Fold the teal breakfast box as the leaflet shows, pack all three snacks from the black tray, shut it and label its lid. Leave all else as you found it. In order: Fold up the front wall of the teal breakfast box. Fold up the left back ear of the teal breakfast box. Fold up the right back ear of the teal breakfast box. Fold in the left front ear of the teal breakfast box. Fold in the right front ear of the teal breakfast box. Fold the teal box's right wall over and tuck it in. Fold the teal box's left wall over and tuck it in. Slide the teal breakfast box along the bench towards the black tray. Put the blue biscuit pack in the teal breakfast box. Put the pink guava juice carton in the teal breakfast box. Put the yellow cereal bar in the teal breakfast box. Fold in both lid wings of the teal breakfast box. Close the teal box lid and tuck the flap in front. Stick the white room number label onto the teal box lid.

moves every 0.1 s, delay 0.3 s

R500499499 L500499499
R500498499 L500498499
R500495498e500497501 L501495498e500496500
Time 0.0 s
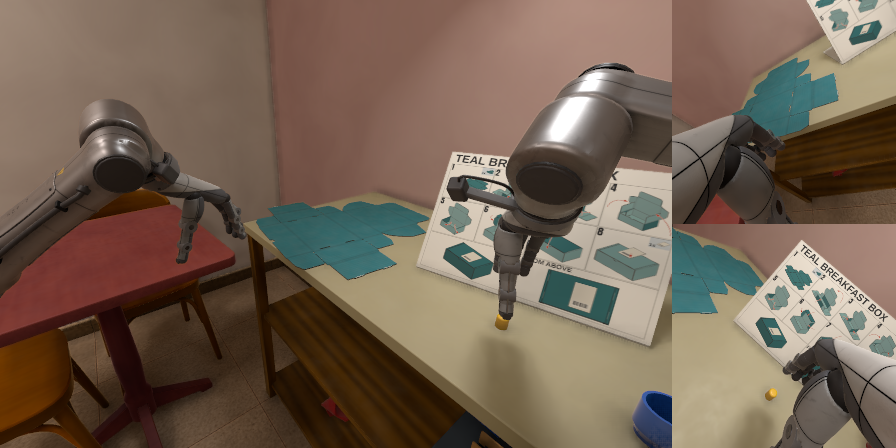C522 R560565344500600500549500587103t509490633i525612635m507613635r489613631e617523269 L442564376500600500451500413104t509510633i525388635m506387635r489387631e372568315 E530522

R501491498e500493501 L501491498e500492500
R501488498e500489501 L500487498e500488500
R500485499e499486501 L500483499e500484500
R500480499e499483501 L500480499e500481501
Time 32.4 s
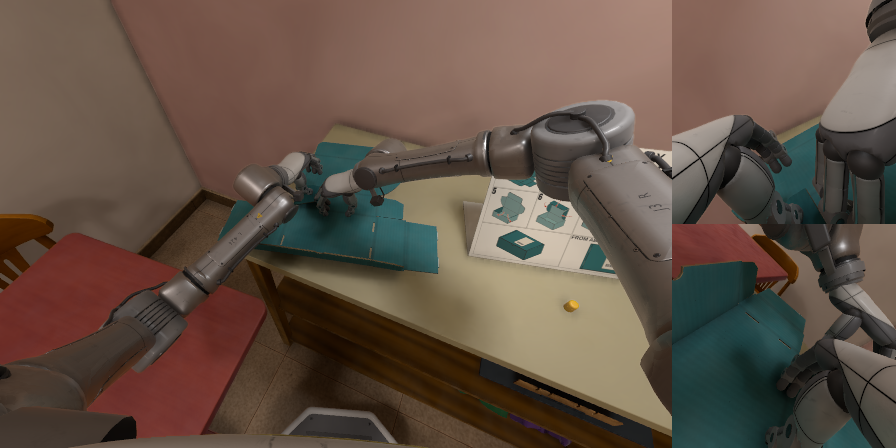C552 R500662384500600507402499521045t514521634i525582636m506582635r489582631e578565327 L484655406533589532474541413046t513481635i525419635m507418635r489418631e418630292 E504552

R520483501502513505500t500503500m500491500r500490500e522483496 L496492492500512506500
R523494499501516507500t500502501i500490500r500495500e535511488 L495487490500516506500t500502500
R526495499502519508500t500502500m500495500r500495500e553544474 L494484489500519507500
R535495500503524510500t500503500i500495500m500496500r500496500e561570458 L493480486500524509500
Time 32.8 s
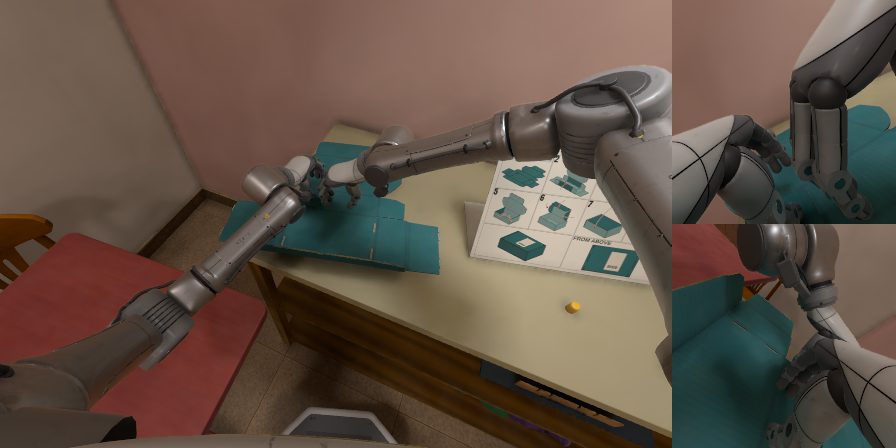C552 R503653384499600508404497528038t514526634i525581636m506579635r489579631e582555326 L485657404529592527470536412045t514480634i525419635m507418635r489418631e421630291 E504552

R545494503504529512500t501504500i500496500 L492478481500528511500
R550492505504532513500t501510498i499493498m500497499 L492479477499530512500
R550493504504532513500t500499500i500499500m500499500 L493485474499530512500t500499500
R549494504504532512500t499500500i500499500 L494491473499530511500
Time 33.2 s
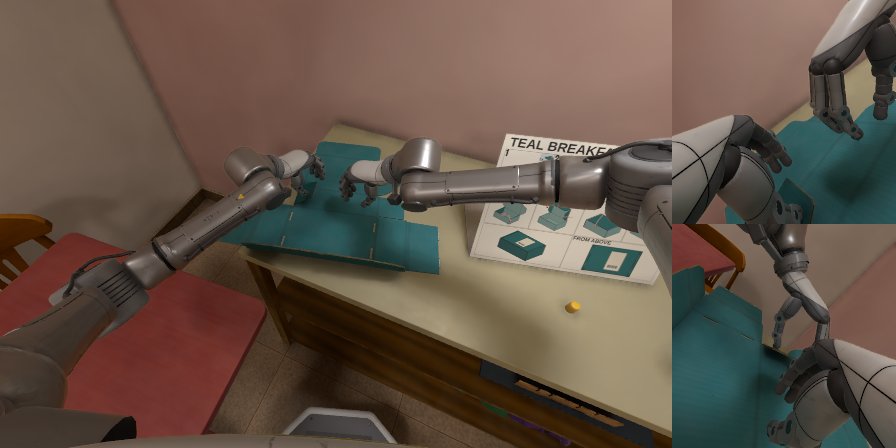C553 R515650385490599513419484556028t515528634i525573636m506572635r489572631e603570315 L482650398524595519440530426046t513481634i525419635m507418635r489418631e403618299 E504552

R549498504504532512500t500508498i500495499m500497499 L497500475499530512500
R547506504505532512500t500499500i501500500m500501500 L502512482499530512500
R541516504504530510500i500502500m500501500 L506522491498528511500
R529529505503523507500t499494502e475545470 L507527498499521508500
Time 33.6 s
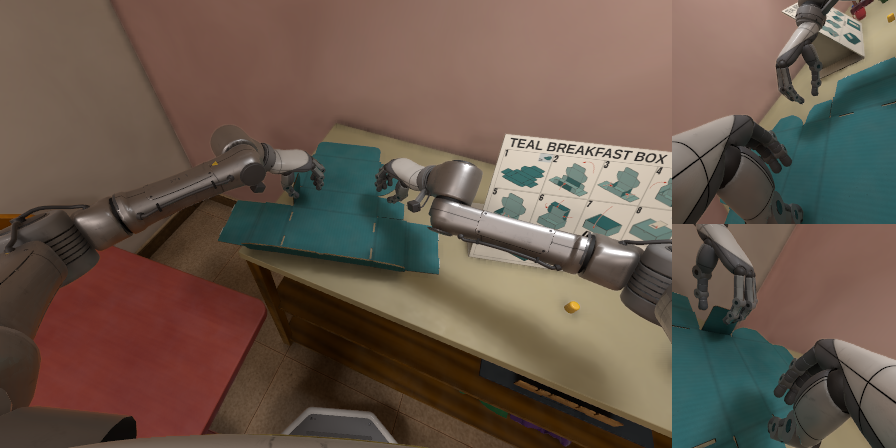C552 R535647387480595525457469585023t515531634i525570635m506571635r489571631e617596293 L479646388513598511410517460046t513480634i525419635m507418635r489418631e390597309 E504552

R517532504502514504500e476533481 L506527502499513505500
R507520501501507502500e484518491 L503524501
L500519499500501501500
L499515498
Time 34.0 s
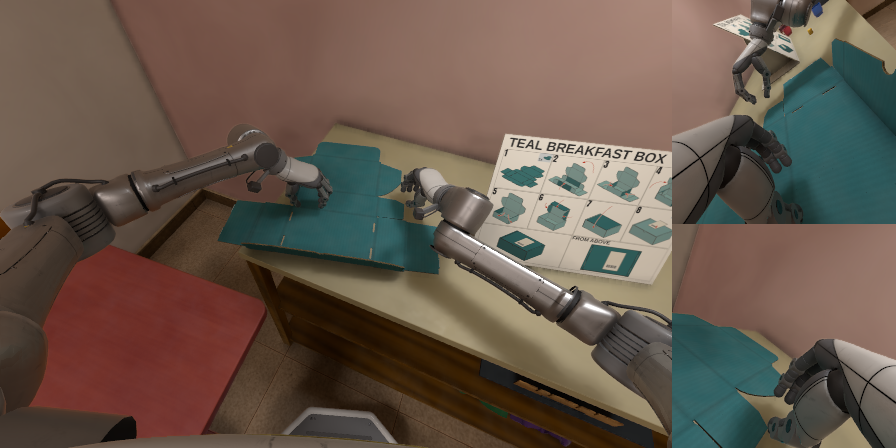C552 R549655390479591536495462592024t515530634i525571635m506571635r489571631e612617276 L481656385502600508400503494045t514480634i525419635m507418635r489418631e396591317 E504552

L500511498
L499511498
Lt500499500
L498511499i500498501
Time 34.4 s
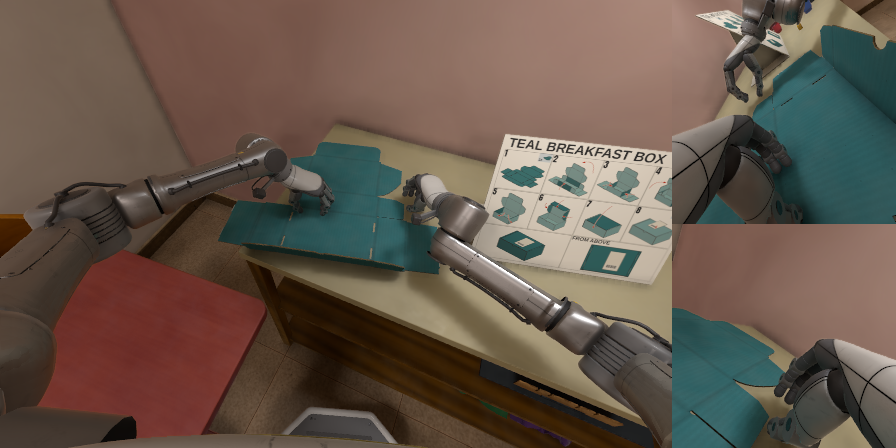C552 R550658391479590538499461592024t515530635i525571635m506571635r489571631e608622274 L482662386501600508400501496046t513481634i525419635m507418635r489418631e401594318 E504552

Lt500498500
hold
hold
Lt500498500
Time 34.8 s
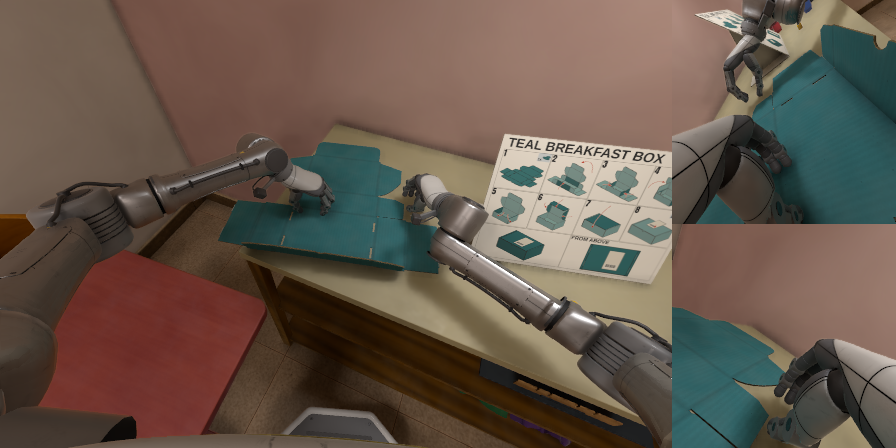C552 R550658391479590538499461592024t515530635i525571635m506571635r489571631e608622274 L482662386501600507400501496046t513481634i525420635m507418635r489418631e402594319 E504552

R500500502 Lt500497500i500497501
hold
hold
hold
R499508500 L499512498
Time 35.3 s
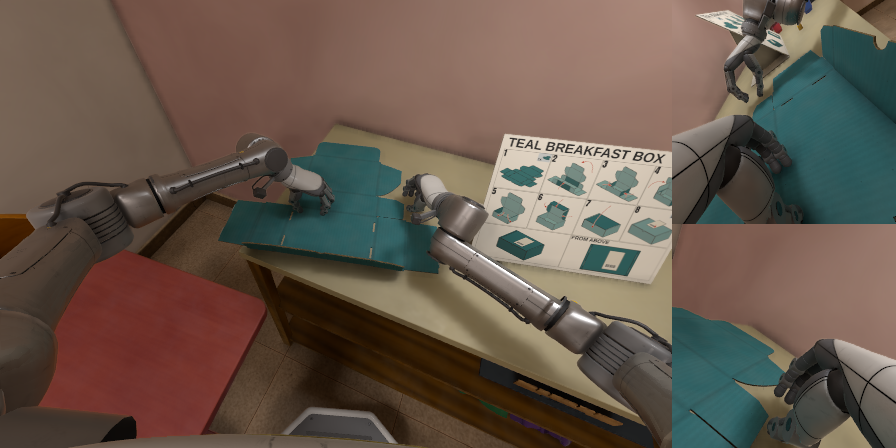C552 R550658392479590538499461592024t515530635i525571635m506571635r489571631e608622275 L482662386501600507400501496046t513481634i525419635m507418635r489418631e402594319 E504552

R497515500 L499513498t501497500i500496501
R493511501 Lt501496500
R490503502
R492496502500500503500
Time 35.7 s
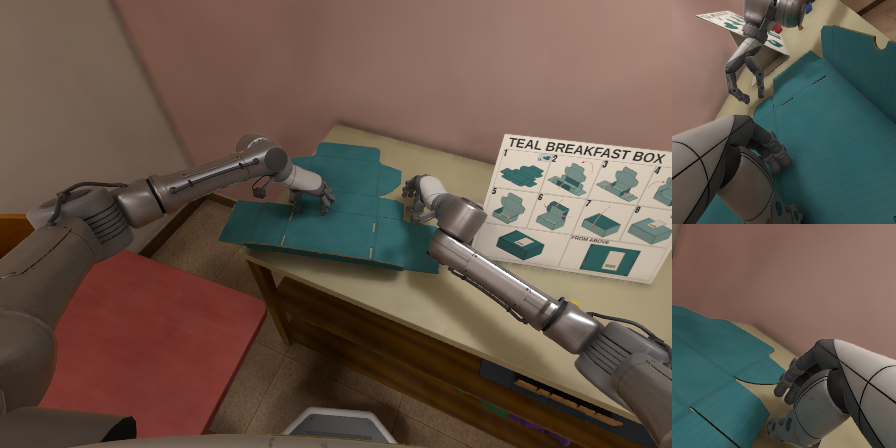C552 R550661392479590538499461592024t515530635i525571635m506571635r489571631e607622275 L482662386501600507400501496046t513481634i525420635m507418635r489418631e402594319 E504552

R492489501501500507500 Li500495501
R490481501502500510500 L498514499t501494500
R485476501503500512500t501503499 Li500493501
R477475503502500509500
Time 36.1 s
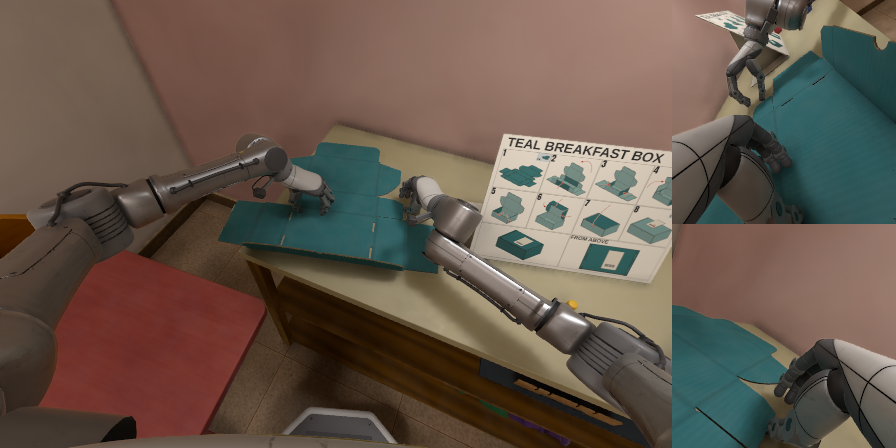C552 R548661392479590538499461592025t515530635i525571635m506571635r489571631e605624275 L482662386501600507400501497047t513482634i525420635m507418635r489418631e402594319 E504552

R469479504t501504499e489500513 Lt501492499i500491501
R463484506499501499500 Lt502491499
R459493507499499494500 Lt502490499i501489501
R457506509501489489500t499496501 Lt502490499i502489501
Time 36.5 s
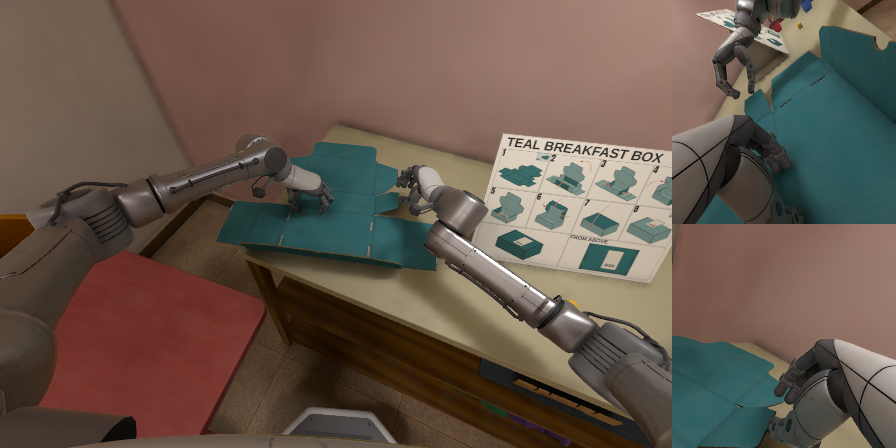C552 R543649394467585541504458591023t515531634i525571635m506571635r489571631e605623275 L481662387500600508400501496047t513484634i524422635m507418635r489418631e402594320 E504552

R462510507503477487500 L500513497i502489501
R467515504504472490500 Lt501491499
R471517503504471493500
R475521502503470495500
